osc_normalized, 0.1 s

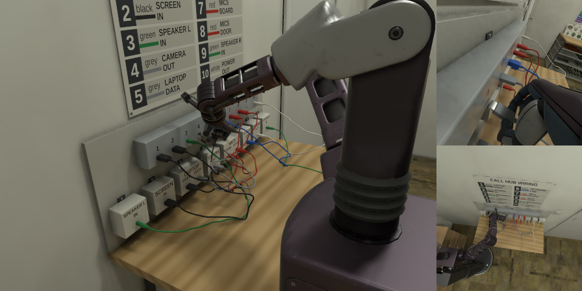R 538 -428 1047, 41 5 -91, -11 -99 -10, 5, tips 14 26 91, 15 48 92, 6 37 53, -9 36 47, -18 35 43. Base. Camera 20 311 1422, 51 -77 -40, -84 -53 -5

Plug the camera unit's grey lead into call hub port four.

[-0.004, -0.001, 0.006, -0.007, 0.054, 0.013, 1.00, 0.000, 0.000, 0.000, 0.000, 0.000, 0.000, 0.000, 0.000, 0.000, 0.000, 0.000, 0.000, 0.000, 0.000, 0.000, 0.000, 0.000, 0.000]
